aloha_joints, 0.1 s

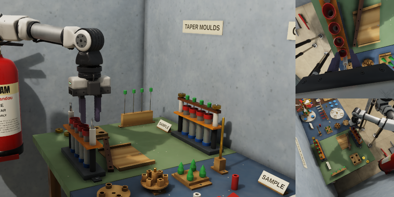R joints -46 107 81 135 71 85 35, 542 -136 962, 0 0 -100, 83 -55 0, 31. Torso joints 616. Base. Camera -181 -710 1237, 86 46 -23, 48 -88 3
[-0.806, 1.870, 1.407, 2.350, 1.247, 1.476, 0.605, 0.28, 0.616, 0.000, 0.000, 0.000]

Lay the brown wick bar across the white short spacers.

[-0.789, 1.845, 1.435, 2.222, 1.275, 1.512, 0.801, 0.23, 0.616, 0.000, 0.000, 0.000]
